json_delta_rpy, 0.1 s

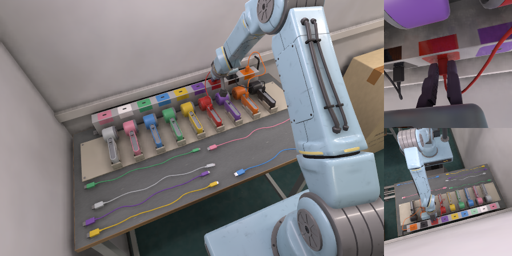R 727 -70 96, 59 0 -81, -1 100 0, 15. Base. Camera 18 260 640, 65 -19 -73, -36 -93 -8

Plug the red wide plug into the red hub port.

{"arm": {"position": {"x": 0.0, "y": 0.0, "z": 1.0}, "grip": 0.00}}
